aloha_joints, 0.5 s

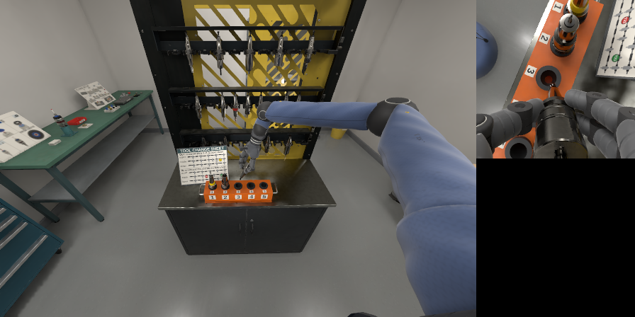R joints 93 37 -102 91 -67 13 133, 835 -146 214, -3 28 -96, 98 21 4, 25, tips 0 -24 175, 15 20 176, -15 29 178. Torso joints 865. Base. Camera 146 -18 842, 78 -10 -62, -13 -99 0
[1.625, 0.649, -1.779, 1.589, -1.173, 0.222, 2.320, 0.17, 0.000, -0.024, 0.175, 0.015, 0.020, 0.176, -0.015, 0.029, 0.178, 0.865, 0.000, 0.000, 0.000]

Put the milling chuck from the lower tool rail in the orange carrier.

[1.752, 0.438, -1.952, 1.664, -1.269, 0.051, 2.628, 0.07, 0.000, -0.004, 0.168, 0.015, 0.011, 0.173, -0.015, 0.006, 0.169, 0.867, 0.000, 0.000, 0.000]
